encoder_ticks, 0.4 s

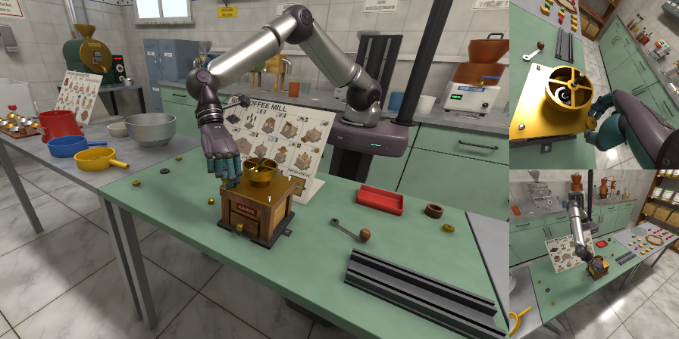R joints 44 56 25 64 18 63 -98, 614 -199 139, 0 0 -100, 50 86 0, 27, tips 15 26 124, 24 67 125, 6 68 125, -10 40 66, -21 39 59. Torso joints 667. Base. Camera 1015 104 419, -78 -44 -45, -51 86 4
2551,2686,2338,2778,2257,2764,936,27,15,26,124,24,67,125,6,68,125,-10,40,66,-21,39,59,667,0,0,2048

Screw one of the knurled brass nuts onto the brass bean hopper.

2551,2686,2338,2778,2257,2764,936,4,16,44,120,22,55,123,6,56,123,-10,40,64,-21,40,58,667,0,0,2048
